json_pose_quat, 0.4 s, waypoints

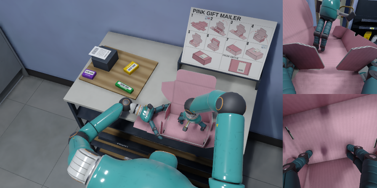R 480 -32 870, 20 0 -98, 13 99 3, 88, tips 0 -54 145, 12 51 146, -12 52 147. L 449 83 876, 2 -96 -27, -100 -2 0, 126, tips 0 94 132, 12 -101 130, -12 -90 137. Base. Camera -259 -159 2129, 53 28 -80, 37 -93 -8
{"right": {"position": [0.480, -0.032, 0.870], "rotation": [0.099, 0.068, 0.993, 0.009], "gripper": 0.088, "thumb": [0.000, -0.054, 0.145], "index": [0.012, 0.051, 0.146], "middle": [-0.012, 0.052, 0.147]}, "left": {"position": [0.449, 0.083, 0.876], "rotation": [0.423, 0.567, -0.559, 0.432], "gripper": 0.126, "thumb": [0.000, 0.094, 0.132], "index": [0.012, -0.101, 0.130], "middle": [-0.012, -0.090, 0.137]}, "base": [0.000, 0.000, 0.000]}

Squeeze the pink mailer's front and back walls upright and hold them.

{"right": {"position": [0.479, -0.031, 0.864], "rotation": [0.099, 0.068, 0.993, 0.004], "gripper": 0.089, "thumb": [0.000, -0.051, 0.146], "index": [0.012, 0.058, 0.147]}, "left": {"position": [0.449, 0.084, 0.876], "thumb": [0.000, 0.067, 0.146], "index": [0.012, -0.080, 0.142], "middle": [-0.012, -0.066, 0.146]}}
